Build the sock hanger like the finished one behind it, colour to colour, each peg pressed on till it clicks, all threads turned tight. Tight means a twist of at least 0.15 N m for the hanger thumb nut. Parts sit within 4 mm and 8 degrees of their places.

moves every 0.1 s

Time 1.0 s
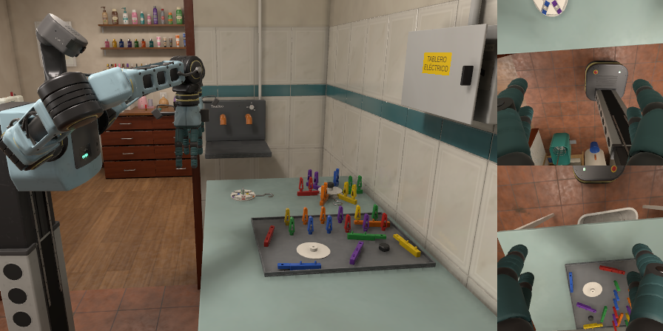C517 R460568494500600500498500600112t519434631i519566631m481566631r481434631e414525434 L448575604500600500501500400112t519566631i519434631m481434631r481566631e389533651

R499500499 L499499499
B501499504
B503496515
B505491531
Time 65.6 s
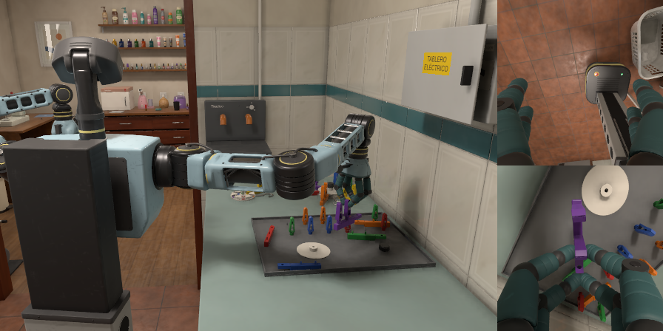C517 R572607516497600499438498578005t519490630i519511631m481505628r481495628e525570460 L339591580500600500600500491112t519566631i519434631m481434631r481566631e286550526

R450494555500504500500
R449496557
R449497557
R448497558
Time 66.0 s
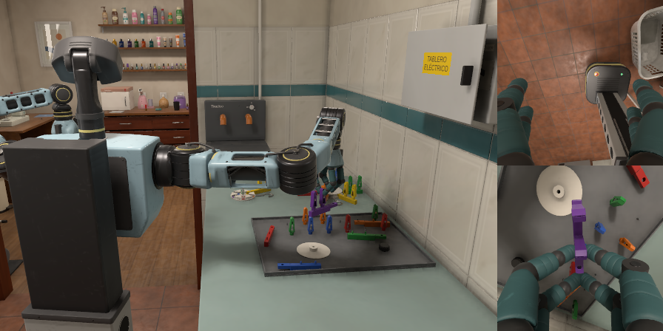C517 R556606535497600499441499581005t519490630i519511631m481505628r481495628e527570468 L339591580500600500600500491112t519566631i519434631m481434631r481566631e286549526

R448497558500501501500
R448497557
R448497557501501500500
R449497557501501500500
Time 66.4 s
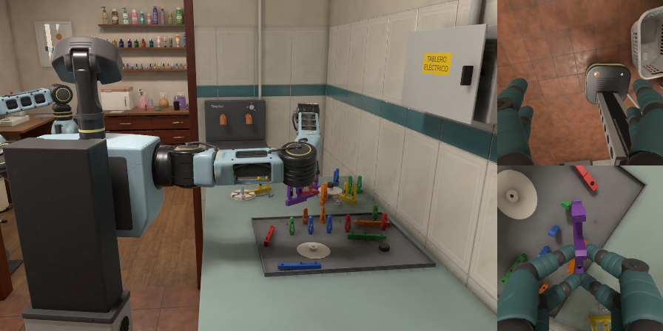C517 R541605554497600498442500581005t519490630i519511631m481505628r481495628e529570482 L339591580500600500600500491112t519566631i519434631m481434631r481566631e286550526

R449497557501501500500
R449497558
R448497558501499500500e485499560 Le501500501
R448497558501496500500e479496561
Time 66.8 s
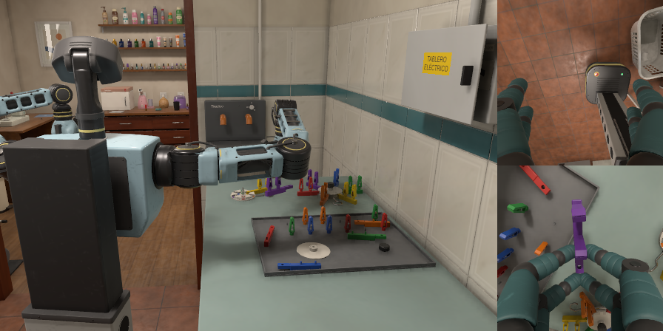C517 R525604574497600498442499582005t519490630i519511631m481505628r481495628e527571501 L339591580500600500600500491112t519566631i519434631m481434631r481566631e286550526

R448496558501494500500
R449496558501494500500
R449496557501495500500
R449496557
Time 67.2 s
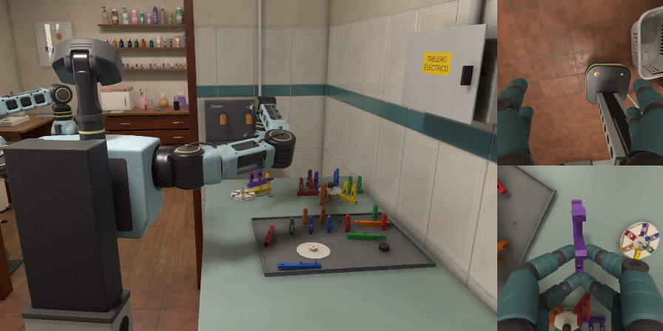C517 R509603594497600498437499578005t519490630i519511631m481505628r481495628e518570521 L339591580500600500600500491112t519566631i519434631m481434631r481566631e286550526

R450496556501500499500
R451497555501503499500
R457498548501506499500
R463497541501508499500
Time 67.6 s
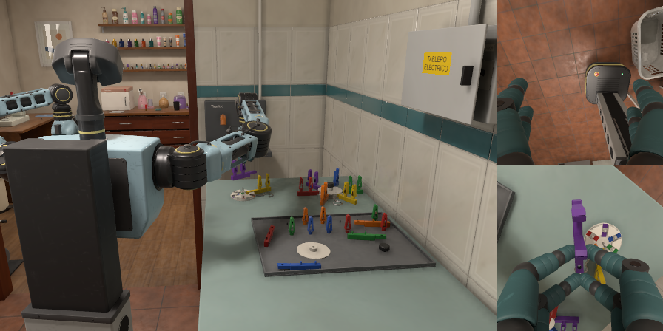C517 R493603613497600498439500579005t519490630i519511631m481505628r481495628e501566539 L339591580500600500600500491112t519566631i519434631m481434631r481566631e286550525

R473498530501508499500
R482498520501506499500
R491499510
R497499504501502500500
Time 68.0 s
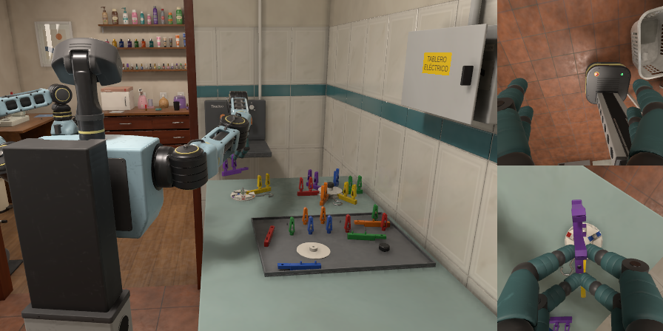C517 R486602622498600498445500583005t519490630i519511631m481505628r481495628e485563547 L339591580500600500600500491112t519566631i519434631m481434631r481566631e286550525

R500499500501501500500
hold
hold
hold
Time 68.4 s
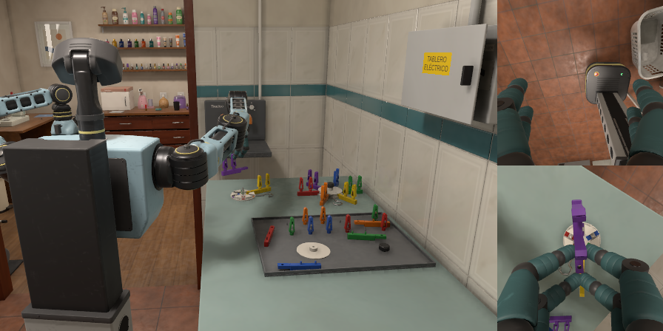C517 R486602622498600499446500584005t519490630i519511631m481505628r481495628e484563548 L339591580500600500600500491112t519566631i519434631m481434631r481566631e286550525

hold
hold
R501501496
R502501496
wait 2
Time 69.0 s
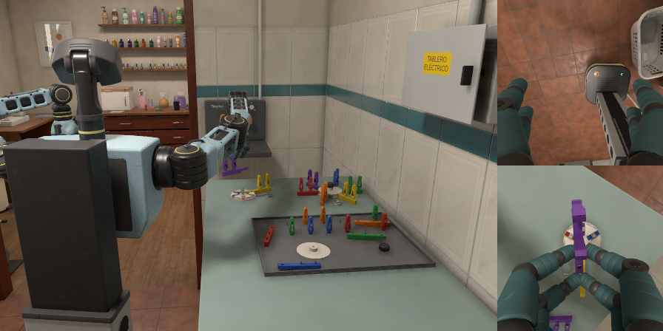C517 R486602622498600499446500584005t519490630i519511631m481505628r481495628e486563547 L339591580500600500600500491112t519566631i519434631m481434631r481566631e286550525

hold
R500499497
hold
R499500497
R497503496501500500500
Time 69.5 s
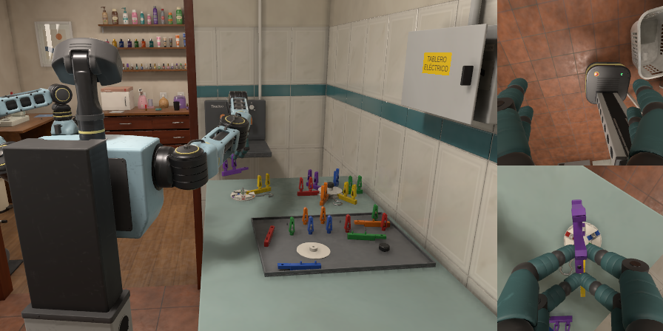C517 R486602622498600499446500584005t519490630i519511631m481505628r481495628e486563547 L339591580500600500600500491112t519566631i519434631m481434631r481566631e286550525

R492506494
R486511490502500501500
R482516487503500501500
R480522486504500501500
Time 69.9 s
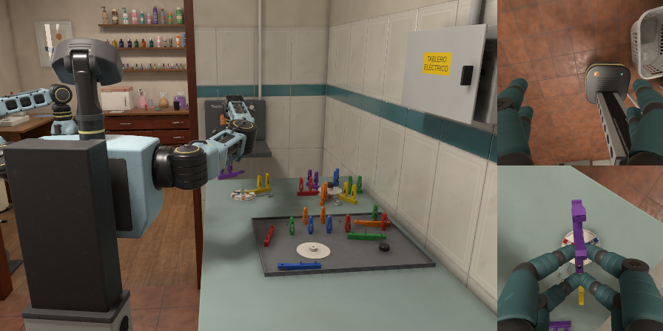C517 R482606619498600501446498584005t519490630i519511631m481505628r481495628e492567545 L339591580500600500600500491112t519566631i519434631m481434631r481566631e286550525

R482528487
R486534490502500501500
R491537493
R495537496
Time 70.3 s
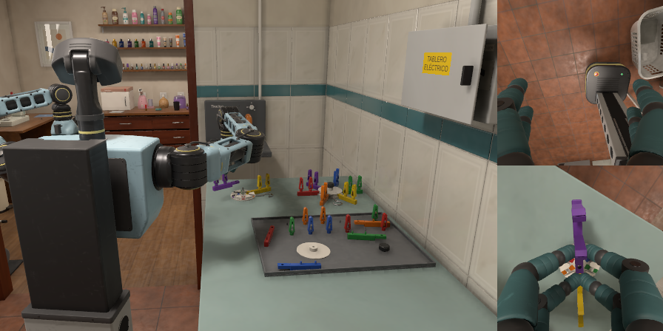C517 R477617617497600504446495584005t519490630i519511631m481505628r481495628e498573542 L339591580500600500600500491112t519566631i519434631m481434631r481566631e286550525

R498533497
R500526498
R501517498
R501509499
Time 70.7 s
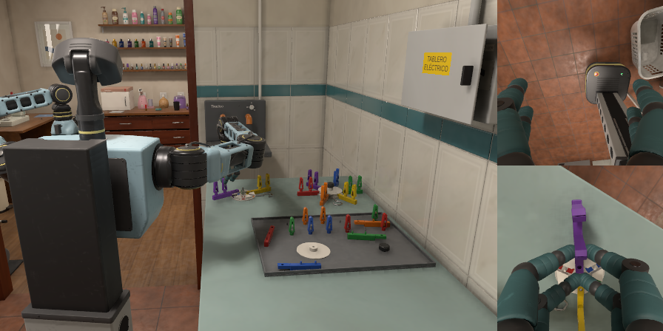C517 R477626617497600504446495584005t519490630i519511631m481505628r481495628e499577541 L339591580500600500600500491112t519566631i519434631m481434631r481566631e286550525

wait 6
R500499499
hold
hold
R500500500
hold
